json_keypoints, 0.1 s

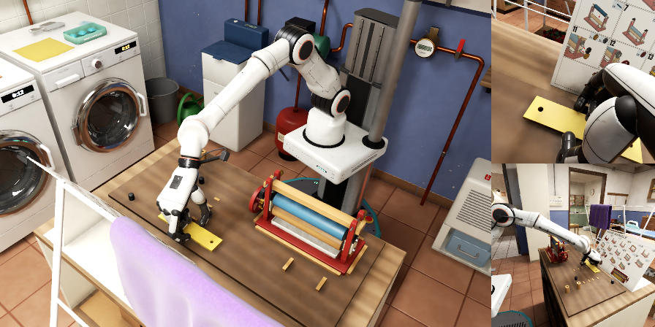R 782 128 12, -7 34 -94, 98 21 0, 25, tips 23 33 156, 24 96 156, 9 63 97, -14 58 86, -31 57 77. Base. Camera 1182 786 909, -51 -57 -64, -76 65 2
{"arm": {"points": [790.0, 87.8, 124.8, 759.7, 123.4, 12.0, 803.5, 132.9, 12.2], "thumb": [23.4, 33.0, 155.7], "index": [23.9, 95.9, 155.9], "middle": [8.9, 62.6, 96.9], "ring": [-14.4, 57.9, 85.8], "little": [-30.8, 57.3, 77.4]}, "base": [0.0, 0.0, 0.000]}

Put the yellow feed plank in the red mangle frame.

{"arm": {"points": [785.8, 103.2, 123.8, 762.9, 140.2, 11.0, 791.7, 146.5, 11.1], "thumb": [24.5, 38.1, 153.7], "index": [24.9, 91.0, 156.0], "middle": [8.9, 62.6, 96.7], "ring": [-14.7, 58.2, 85.4], "little": [-30.3, 57.2, 77.3]}}
